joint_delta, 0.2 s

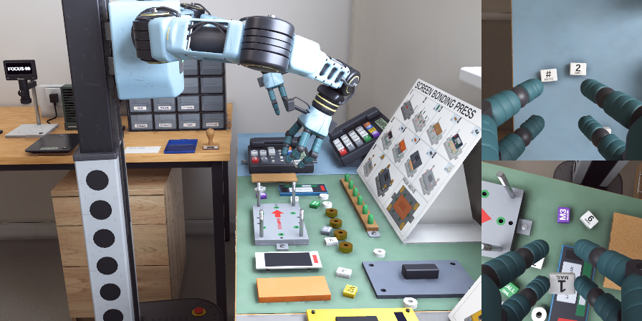R joints 92 48 -111 97 113 -88 -52, 382 -211 107, -48 7 -88, -7 99 11, 20, tips 19 -18 131, 19 18 131, -19 19 131, -19 -19 131. L joints 96 76 -112 121 -110 62 -47, 459 298 111, 30 -4 -95, -12 -99 0, 30, tips 19 23 131, 19 -23 131, -19 -24 131, -19 23 131. Torso joints 715. Base. Camera 110 -1344 501, 12 94 -33, 99 -13 -2

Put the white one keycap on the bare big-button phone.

R469393537472533551596499t500501500i500499499m500496499r500506498 L499500500500500499500501t500499500i500500500m500500500r500500500
